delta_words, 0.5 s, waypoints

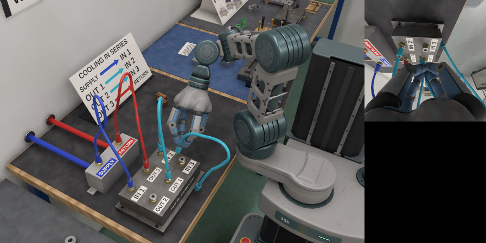R 3 812 786, -25 83 -49, 36 -39 -85, 3, tips 0 -7 159, 12 0 161, 0 16 158, -15 0 157. Base. Camera 1833, 0 69 73, 100 0 0

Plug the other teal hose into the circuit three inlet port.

R right 0 tipaway 0 close 3t500510495i484500492m500491496r508500496 B500500500
